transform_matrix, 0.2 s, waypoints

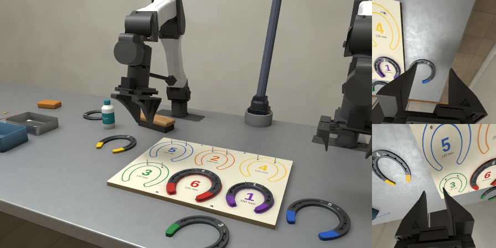R 433 -209 103, 23 0 -97, 7 100 2, 40. L 399 294 109, -3 -1 -100, -2 100 -1, 75. Camera 1122 270 404, -83 -42 -35, -46 89 1
right matrix: -0.970 0.067 0.235 0.433 0.069 0.998 0.004 -0.209 -0.234 0.020 -0.972 0.103; gripper: 0.040
left matrix: -0.999 -0.022 -0.026 0.399 -0.022 1.000 -0.014 0.294 0.027 -0.013 -1.000 0.109; gripper: 0.075

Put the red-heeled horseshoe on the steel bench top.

right matrix: -0.944 0.137 0.301 0.448 0.135 0.990 -0.028 -0.167 -0.302 0.014 -0.953 0.092
